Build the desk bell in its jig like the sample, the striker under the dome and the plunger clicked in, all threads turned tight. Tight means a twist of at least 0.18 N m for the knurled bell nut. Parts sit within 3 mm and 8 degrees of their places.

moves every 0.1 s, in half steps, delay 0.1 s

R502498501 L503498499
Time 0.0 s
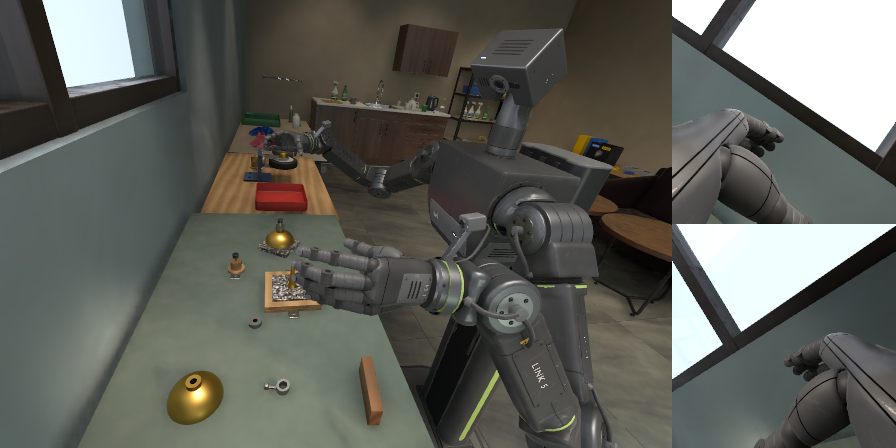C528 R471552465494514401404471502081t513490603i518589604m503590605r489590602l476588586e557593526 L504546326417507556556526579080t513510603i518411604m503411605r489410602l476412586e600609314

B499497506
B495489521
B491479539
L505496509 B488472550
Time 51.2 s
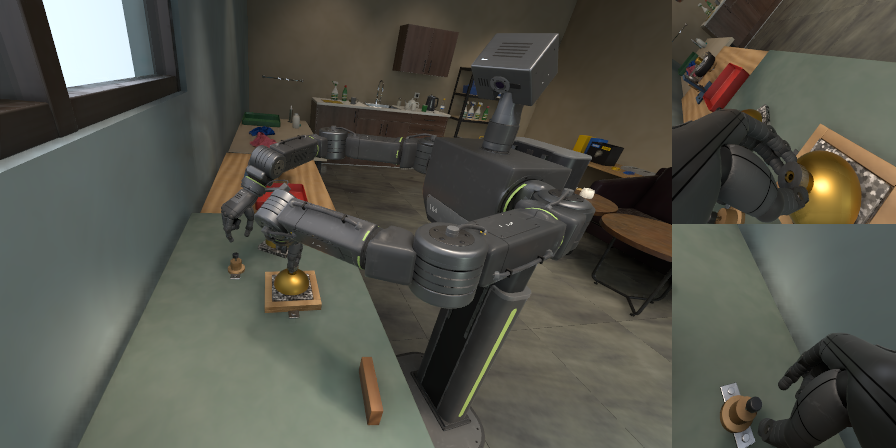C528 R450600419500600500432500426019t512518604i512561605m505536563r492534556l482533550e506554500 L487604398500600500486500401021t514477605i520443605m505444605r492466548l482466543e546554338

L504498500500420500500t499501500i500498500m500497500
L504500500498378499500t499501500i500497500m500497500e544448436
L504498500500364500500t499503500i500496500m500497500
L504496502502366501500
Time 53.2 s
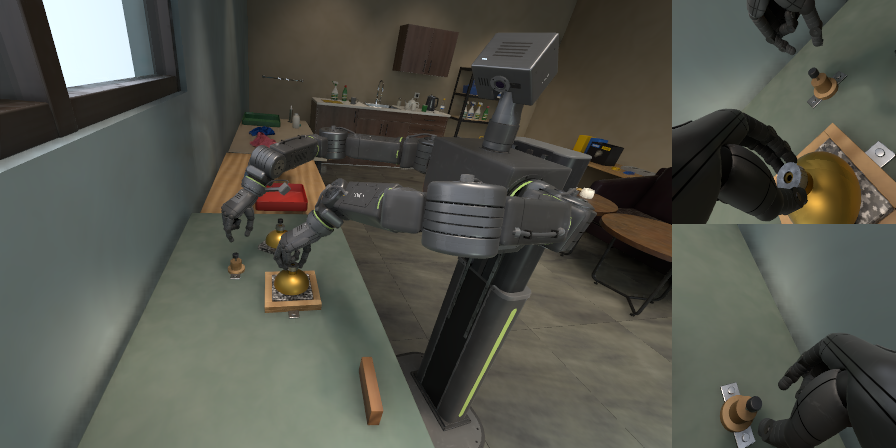C528 R451600419500600500432500426019t512518604i512561605m505536563r492534556l482533550e506554500 L488604398501600500600499505020t513476605i520444605m505444605r492467552l482467547e547536338

L503498499502638501500t501486496i500506499m500506498r500500498
L500496500503632503500t500487496r499500498l500499498
L500496500503628503500i499507498r499500498
L500498500503630503500r500499498l500499498
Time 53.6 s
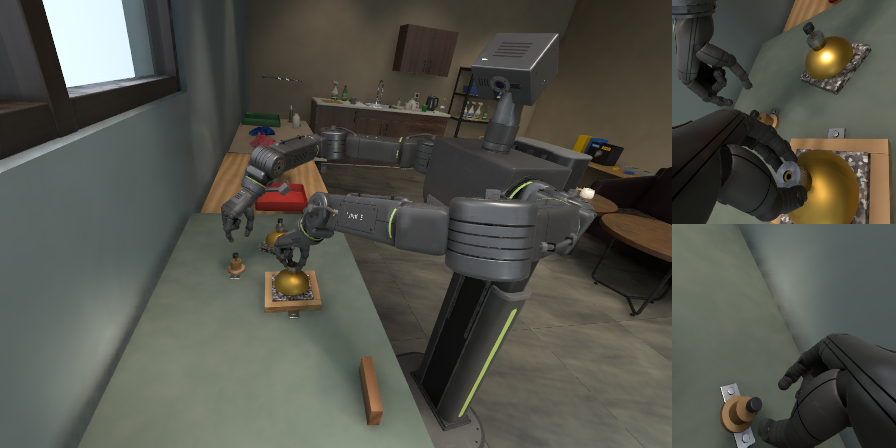C528 R450600419500600500432500426019t512518604i512561605m505536563r492534556l482533550e506554500 L488604398502600499576498435019t514475604i520444605m505443605r492467550l482466545e552538330

L500498500504638502500i499506498
L501498503504644500500e453576561
L503496503506632500500t499492498i499504499m500504499
L503496503504594500500t499499500i500501500m500501500
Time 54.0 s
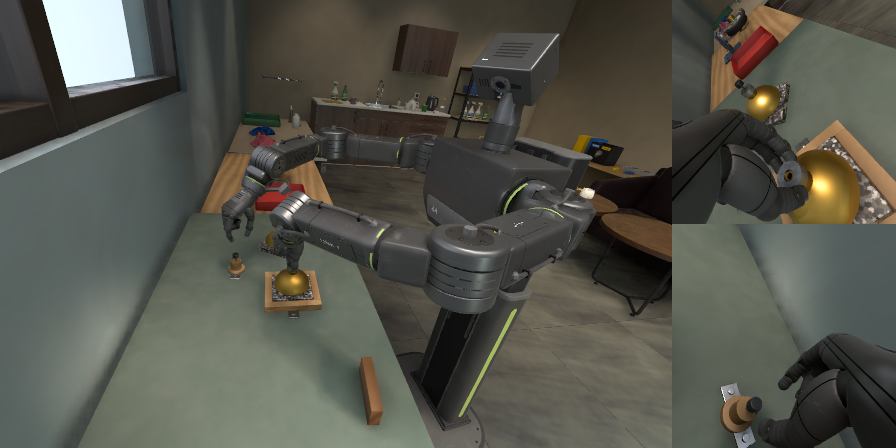C528 R451600419500600500432500426019t512518604i512561605m505536563r492534556l482533550e506554500 L487604398500600498511498401019t514475604i520444605m505444605r492466548l482465544e549551333

L505496504502538501500t500501500i500499500m500499500l500500501
L504498502500464500500t499501500i500498500m500498500
L504498500498406499500t499501500i500497500m500497500e537468442
L503498497498372499500t499501499i500497500m500496500r500501500
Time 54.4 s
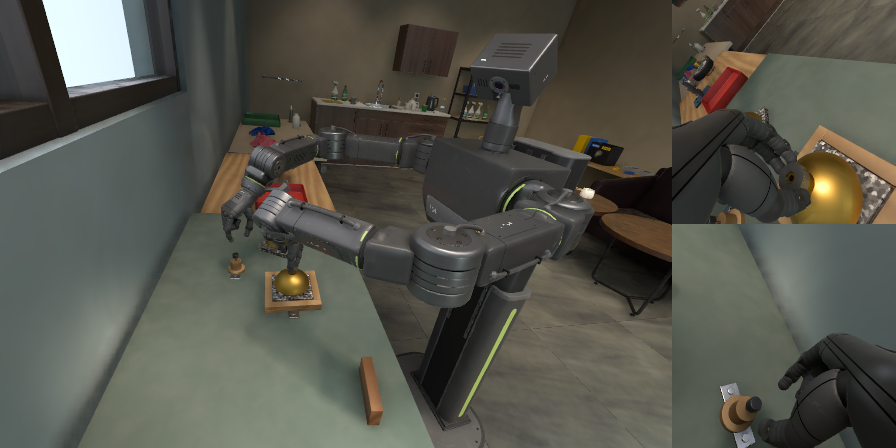C528 R450600419500600500432500426019t512518604i512561605m505536563r492534556l482533550e506554500 L487604398500600500496500400024t514479605i520442605m505443605r492466548l482465544e546554338

L504498500500364500500t500503499i500497500
L506498502503370503500t500504500i500499500r500500501e523394486
L507498505503378503500i500499500m500498500r500500502l501501502e511408505
L507498503504378502500t499502500i500499500r499499504l500501503e498446516
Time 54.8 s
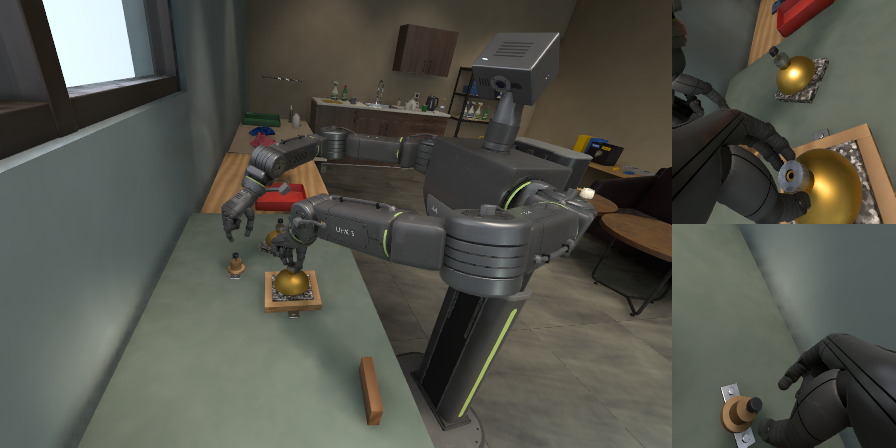C528 R451600419500600500432500426019t512518604i512561605m505536563r492534556l482533550e506554500 L487604398500600498564498423030t514482604i520439605m505439605r492466549l482465544e552542330

L506496502504372502500t499501500r500500503l500500503e485480526
L499496502503362503500t499495500i500504500m500505500r500500505l500501504
L497494501500354504500m500505500r500500504e456496566
L497494501500376504500e454492574
